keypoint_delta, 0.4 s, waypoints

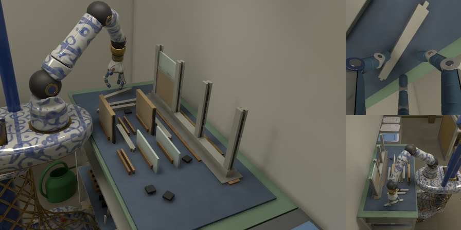R -236 751 1513, -6 100 6, -73 -9 68, 53, tips 0 -34 147, 30 17 146, -30 17 146. Base. Camera 818, 5 51 86, 100 -9 0

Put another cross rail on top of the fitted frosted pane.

R501535500493498505506500493t500506500i496498500m504498500
